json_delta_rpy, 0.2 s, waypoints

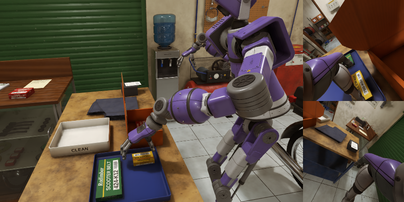R 214 -511 1032, 0 0 -100, 100 0 0, 96, tips 15 -12 123, 21 106 124, 4 106 125, -13 107 122. L 491 308 888, 2 -8 -100, -98 -22 0, 96, tips 15 12 123, 20 -101 126, 4 -106 125, -12 -107 122. Camera 395 989 1402, 5 -92 -40, -100 -5 -3

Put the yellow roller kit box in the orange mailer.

{"left": {"position": {"x": -5.0, "y": -0.2, "z": -15.0}, "rotation": {"roll": 0.2, "pitch": 0.0, "yaw": 0.1}, "thumb": {"thumb_x": 0.5, "thumb_y": 0.3, "thumb_z": 0.0}, "index": {"index_x": 0.6, "index_y": -3.8, "index_z": -1.3}, "middle": {"middle_x": 0.1, "middle_y": 0.4, "middle_z": 0.1}, "ring": {"ring_x": 0.1, "ring_y": 0.2, "ring_z": 0.1}}}
